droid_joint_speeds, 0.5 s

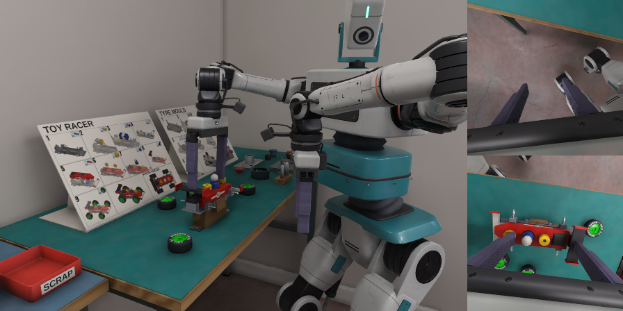R joints 103 25 -97 94 -80 85 -61, 476 -77 123, 5 4 -100, 78 62 6, 128. L joints 109 43 -109 130 98 -76 53, 329 150 73, 0 0 -100, -50 -87 0, 74. Torso joints 300. Base. Camera 765 764 392, -39 -89 -22, -92 40 1

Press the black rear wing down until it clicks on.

[0.07, 0.04, 0.07, 0.05, 0.01, 0.01, 0.02, 0.00, 0.00, 0.01, 0.00, 0.02, -0.01, 0.00, 0.01, 0.42, 0.002, 0.000, 0.000, 0.000]
